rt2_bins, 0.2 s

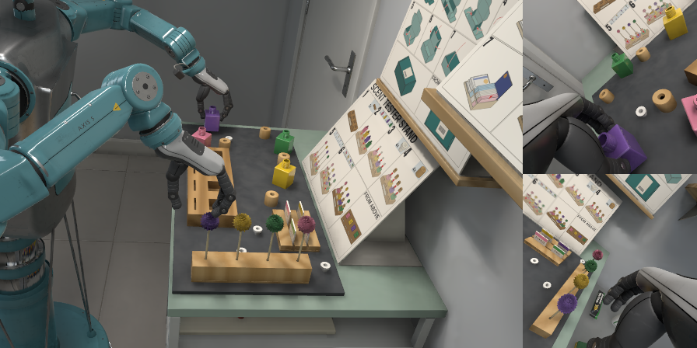R 421 -350 211, 0 1 -100, 99 -15 0, 50, tips 15 15 124, 24 79 125, 6 80 125. L 485 302 65, 0 0 -100, -100 -4 0, 35, tips 15 -21 124, 24 -71 126, 7 -71 125. Base. Camera 375 -1062 715, 17 84 -52, 98 -12 13

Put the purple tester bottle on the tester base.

0 128 128 128 128 128 128 123 128 128 128 128 128 128 128 128 128 128 117 156 128 128 128 202 128 127 128 128 129 128 128 129 128 128 128 128
